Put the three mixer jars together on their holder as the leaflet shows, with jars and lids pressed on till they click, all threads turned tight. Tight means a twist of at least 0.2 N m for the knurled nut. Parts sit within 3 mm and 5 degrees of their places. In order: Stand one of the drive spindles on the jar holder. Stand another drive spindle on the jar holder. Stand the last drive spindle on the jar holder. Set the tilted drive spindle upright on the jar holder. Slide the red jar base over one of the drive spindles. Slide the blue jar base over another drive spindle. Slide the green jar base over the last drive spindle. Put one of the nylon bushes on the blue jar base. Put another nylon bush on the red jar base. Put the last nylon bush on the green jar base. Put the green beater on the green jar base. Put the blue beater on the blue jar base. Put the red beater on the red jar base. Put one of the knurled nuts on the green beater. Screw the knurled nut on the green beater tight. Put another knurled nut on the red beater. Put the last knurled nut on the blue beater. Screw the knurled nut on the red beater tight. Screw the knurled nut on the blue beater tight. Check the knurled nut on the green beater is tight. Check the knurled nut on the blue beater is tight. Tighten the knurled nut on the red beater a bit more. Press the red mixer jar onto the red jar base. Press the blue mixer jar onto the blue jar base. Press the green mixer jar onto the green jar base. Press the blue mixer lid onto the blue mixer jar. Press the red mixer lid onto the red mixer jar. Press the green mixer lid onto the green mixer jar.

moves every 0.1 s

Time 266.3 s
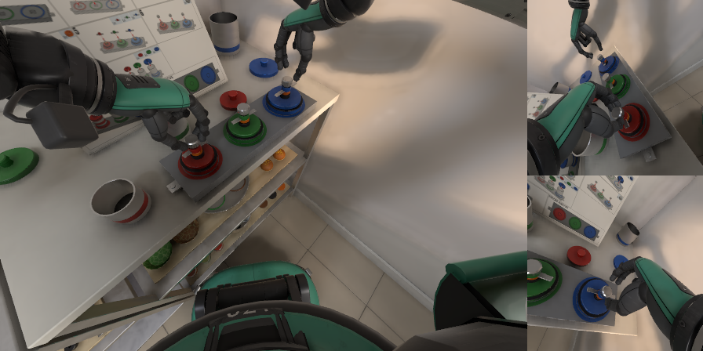C559 R515555352496600506445493583035t515522624i524571625m507572625r490540566l478539559e602517283 L465561302504600505430506429020t516469623i523434625m506435624r490460563l479461557e373521239

L499500501500540500500r500500497l501499498e503503508
L500501501500546500500r500500497l500500498
L500501501500552500500t500486496r500500497l500500498
L500501501500556500500l500500498e520506540
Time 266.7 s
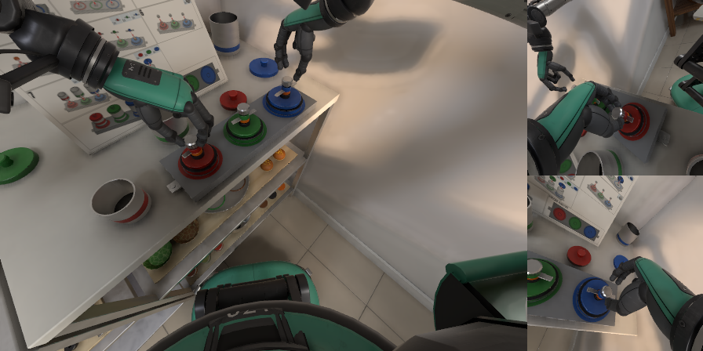C559 R515555352496600506445493583035t515522624i524571625m507572625r490540566l478539559e602517283 L465561302506600501401506486020t516469624i523434625m506436624r491460560l479460554e376523246

L501501501500558500500r500499497l500499498
L501501501500558500500e533503548
L501501500500558500500
L501501500500555501500r499499499l500499499
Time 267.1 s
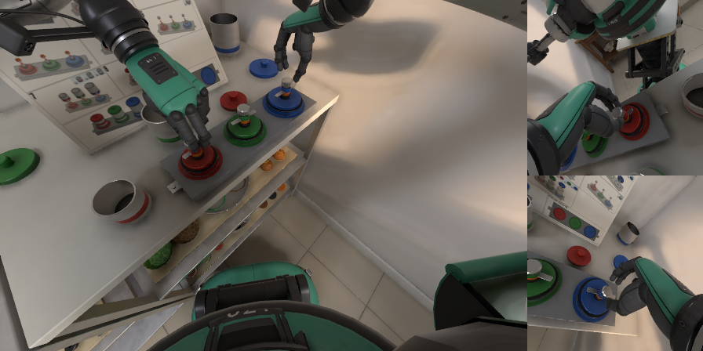C559 R515556352497600506445493583035t515522624i524571625m507572625r490540566l478539559e602517283 L465562303506600495431508572020t516469624i523435625m506436624r491459557l479459552e389525265

L501501500500545501500e533498531
L501501499500532501500
L500501499500517501500r500498499
hold
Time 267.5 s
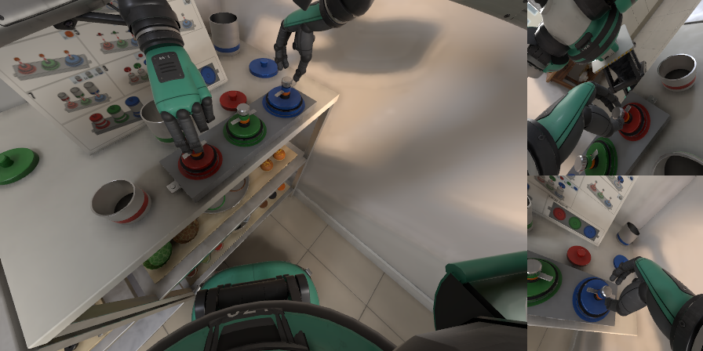C559 R515555352496600506445493583035t515522624i524571625m507572625r490540566l478539559e602517283 L465562303504600493463508592020t516469624i523435625m506436624r490458556l478458551e399525274

hold
hold
L500500500500499501500t500493498i500503499m500503499
L500500500500498500500t500501500i500499500m500499500
hold
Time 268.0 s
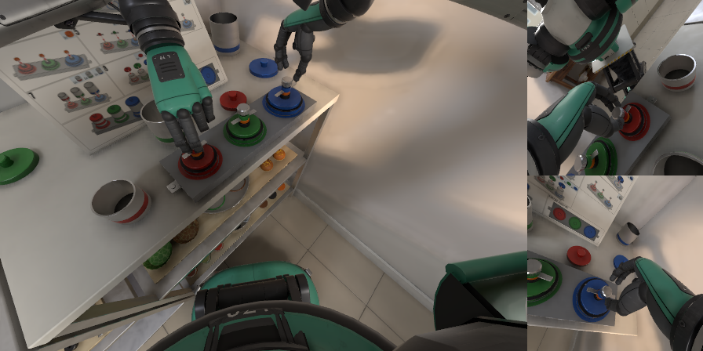C559 R515555352496600506445493583035t515522624i524571625m507572625r490540566l478539559e602517283 L465561303504600493462508592021t516470624i524434625m506435625r490457556l478458551e399525274

L500500500500498500500t500501500i500498500m500498500
L500500500500493500500t500502500i500498500m500498500
L500500500500484500500t500502500i500498500m500498500
L499500499500472500500t500502500
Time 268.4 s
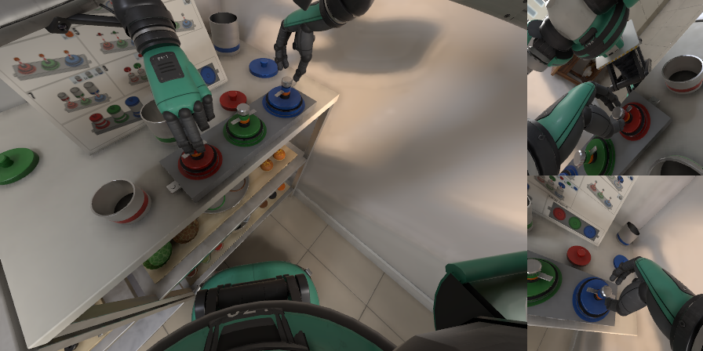C559 R515555352496600506445493583035t515522624i524571625m507572625r490540566l478539559e602517283 L465562303504600493455508589025t516472624i524432625m506433625r490457556l478458551e397525272

L499499499500461500500t500503500m500498500r500501502l500501501e471499473
L499499499499454500500r500502504
L499499499499450500500i500499501r500503505l500502505
L499499499500449500500t500502501m500499501r500501506l500501504e469495457
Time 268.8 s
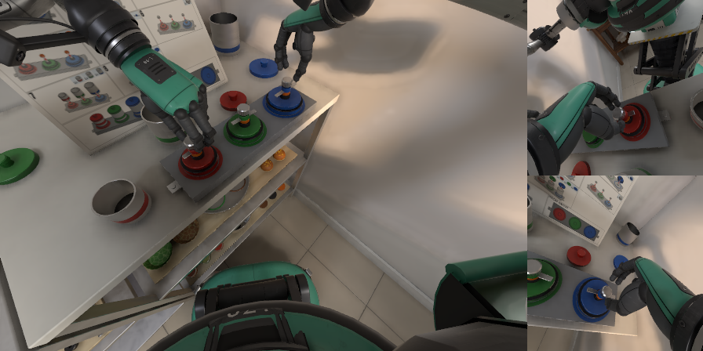C559 R515556352496600506445493583035t515522624i524571625m507572625r490540566l478539559e602517283 L465562303507600496409508542030t516475624i524431625m506431625r490459560l478460553e384525259

L499499499500449500500
L500499499500449500500r500499503l501500502
L500499498500449500500r500500502
L500499498501451500500r500500502l500500502
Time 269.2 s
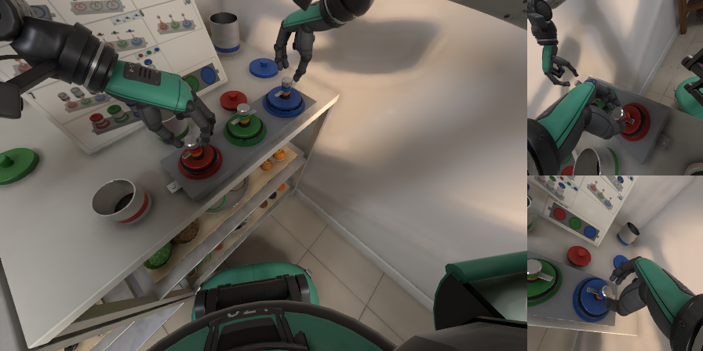C559 R515556352496600506445493583035t515522624i524571625m507572625r490540566l478539559e602517283 L465562303506600501405506469032t515477625i524430626m506430626r490459564l479460557e375522243

L501499498501455500500l500500502e494491483
L501499499500463499500
L501499500500472500500
L500500500500483500500
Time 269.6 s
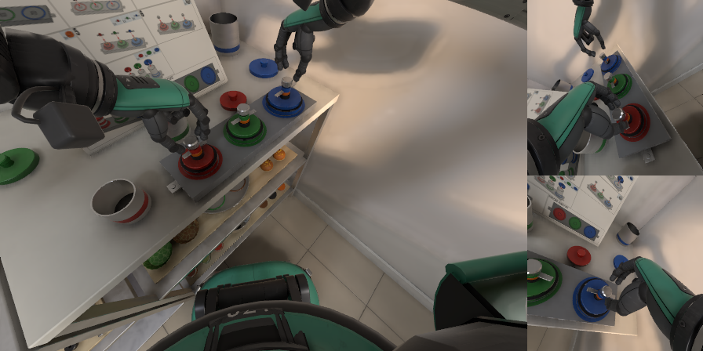C559 R515555352496600506445493583035t515522624i524571625m507572625r490540566l478539559e602517283 L465561303505600505433507426032t515477625i524430626m506430626r490459566l478460559e373520239

hold
hold
hold
L500500499499501500500t500494500i500506500m500506500
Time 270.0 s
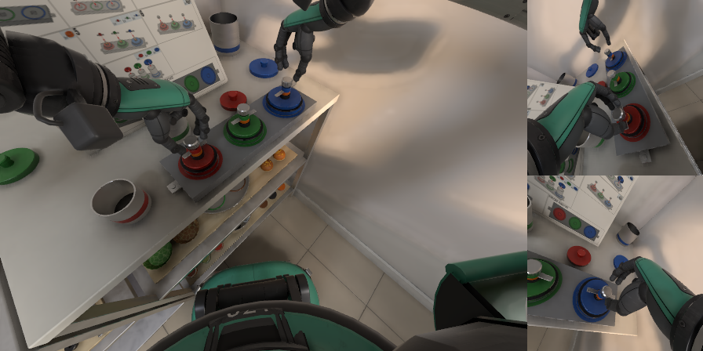C559 R515555352496600506445493583035t515522624i524571625m507572625r490540566l478539559e602517283 L465561303504600506440507420032t515477625i524430626m506430626r490459566l478460559e373520240

L500500499499502500500t500488500i500511500m500511500
L500499500t500491498i500504499m500504499
Lt501482494i499508497m500507496r500500498l501500498
Lt502471488i498513495m500512493r500500497
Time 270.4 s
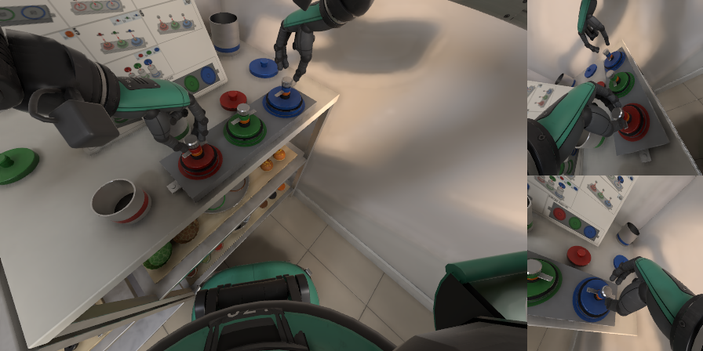C559 R515556352496600506445493583035t515522624i524571625m507572625r490540566l478539559e602517283 L465561302504600505439506421019t516470624i524435625m506435625r490459565l479460558e373520240

L500499500500503500500t503471488i498515495m500514494l501500497
L500499500500513500500i497516495m499515494r500500497
L500500500501525500500t502472489r500500497l500500498
L500500501501536500500r500500497l500500498
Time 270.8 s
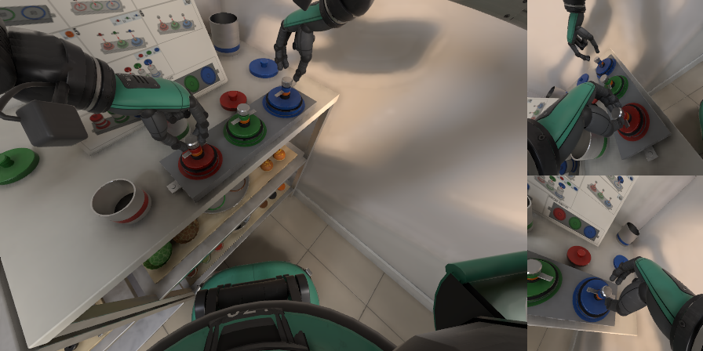C559 R515555352496600506445493583035t515522624i524571625m507572625r490540566l478539559e602517283 L465562302505600504421506439018t516469624i523436625m505437625r490459561l479460555e373521239

L499500501500543500500i498516494r500500497l500500498e505503513
L499500502500549500500
L500500502500554500500m501513494r500499497l500499498
L501500501500557499500e523506544
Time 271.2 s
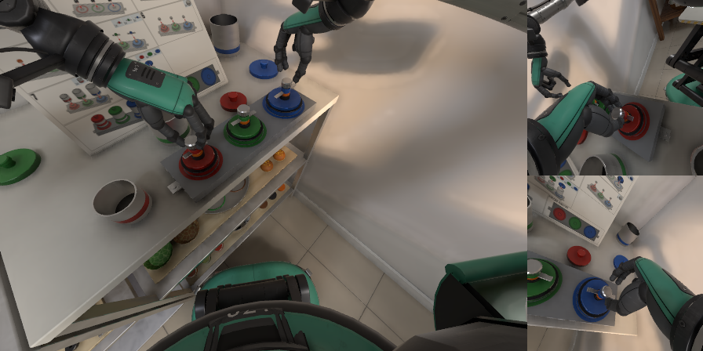C559 R515556352496600506445493583035t515522624i524571625m507572625r490540566l478539559e602517283 L465562303506600500400506497018t516469624i524436625m505437625r490459558l479460553e377523249

L501500501500558499500
L501500501500558500500t502471488i497515495r499499499l500499499
L501500500500557501500e540500545
L501500500500550501500
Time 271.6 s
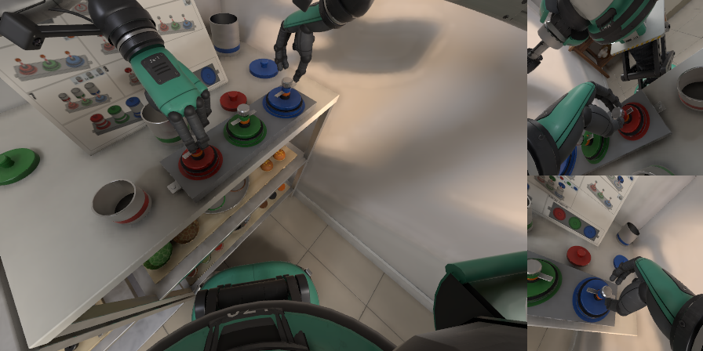C559 R515556352496600506445493583035t515522624i524571625m507572625r490540566l478539559e602517283 L465562303505600494438507578018t516469624i524436625m506436625r490458557l478459551e391525267

L501500500500539501500
L500500499500525501500
L499500499500511501500
L499500499500503501500
